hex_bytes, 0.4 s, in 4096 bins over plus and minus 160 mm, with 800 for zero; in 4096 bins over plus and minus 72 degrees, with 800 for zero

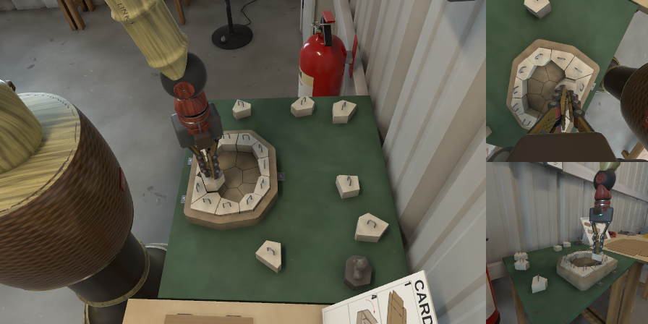R -142 680 498, 0 100 -1, -94 0 -34, 3. Base. Camera 780, -7 80 60, 100 9 0

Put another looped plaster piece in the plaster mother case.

8047F7848800800800FFF800800800
